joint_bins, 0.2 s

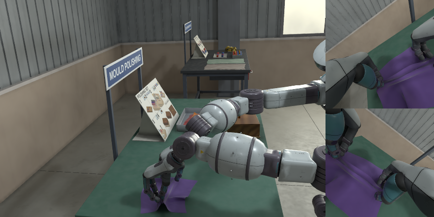R joints 124 -17 -88 48 53 -75 67, 885 364 21, 0 0 -100, 100 2 0, 23, tips 21 38 153, 30 85 155, 6 78 155. L joints 122 63 -81 75 78 -58 15, 900 546 48, 1 0 -100, -100 -2 -1, 0, tips 21 -48 155, 25 -65 155, 6 -60 153. Torso joints 290. Base. Camera 627 1549 733, 22 -92 -31, -98 -21 -6

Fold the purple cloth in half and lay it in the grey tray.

128 129 128 130 128 127 129 37 128 130 128 128 128 128 128 125 128 128 128 128 128 128 128 128 0 128 128 128 128 128 128 128 128 128 128 128 128 128
